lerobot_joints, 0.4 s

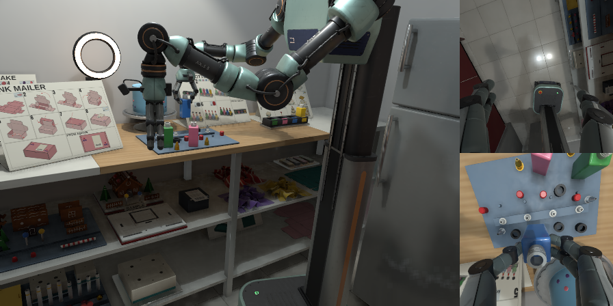R joints 5 57 89 56 -94 -15, 432 -541 176, 0 -1 -100, 97 24 0, 36, tips 0 -27 145, 12 26 147, -12 26 146. L joints 38 -6 78 -5 -115 91, 589 194 220, 0 0 -100, 0 -100 0, 126, tips 0 75 145, 12 -74 147, -12 -74 147. Torso joints 891. Base. Camera 606 1048 466, -23 -92 -32, -97 23 6
{"right_j1.pos": 4.5, "right_j2.pos": 56.8, "right_j3.pos": 88.6, "right_j4.pos": 56.3, "right_j5.pos": -93.6, "right_j6.pos": -15.1, "right_grip.pos": 28, "right_thumb_x.pos": 0.0, "right_thumb_y.pos": -26.6, "right_thumb_z.pos": 145.0, "right_index_x.pos": 11.5, "right_index_y.pos": 26.3, "right_index_z.pos": 146.6, "right_middle_x.pos": -11.5, "right_middle_y.pos": 26.4, "right_middle_z.pos": 146.4, "left_j1.pos": 37.6, "left_j2.pos": -5.8, "left_j3.pos": 77.8, "left_j4.pos": -5.0, "left_j5.pos": -115.5, "left_j6.pos": 91.4, "left_grip.pos": 100, "left_thumb_x.pos": 0.0, "left_thumb_y.pos": 75.1, "left_thumb_z.pos": 145.4, "left_index_x.pos": 11.5, "left_index_y.pos": -74.1, "left_index_z.pos": 146.5, "left_middle_x.pos": -11.5, "left_middle_y.pos": -74.1, "left_middle_z.pos": 146.5, "t1.pos": 891.2, "forward.pos": 0.0, "left.pos": 0.0, "turn_left.pos": 0.0}

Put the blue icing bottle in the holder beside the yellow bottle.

{"right_j1.pos": 4.6, "right_j2.pos": 57.1, "right_j3.pos": 88.9, "right_j4.pos": 56.6, "right_j5.pos": -93.8, "right_j6.pos": -13.3, "right_grip.pos": 17, "right_thumb_x.pos": 0.0, "right_thumb_y.pos": -0.9, "right_thumb_z.pos": 135.2, "right_index_x.pos": 11.5, "right_index_y.pos": 5.5, "right_index_z.pos": 140.4, "right_middle_x.pos": -11.5, "right_middle_y.pos": 5.5, "right_middle_z.pos": 139.4, "left_j1.pos": 37.6, "left_j2.pos": -5.8, "left_j3.pos": 77.9, "left_j4.pos": -5.0, "left_j5.pos": -115.5, "left_j6.pos": 91.4, "left_grip.pos": 100, "left_thumb_x.pos": 0.0, "left_thumb_y.pos": 75.2, "left_thumb_z.pos": 145.4, "left_index_x.pos": 11.5, "left_index_y.pos": -74.1, "left_index_z.pos": 146.5, "left_middle_x.pos": -11.5, "left_middle_y.pos": -74.1, "left_middle_z.pos": 146.5, "t1.pos": 891.3, "forward.pos": 0.0, "left.pos": 0.0, "turn_left.pos": 0.0}
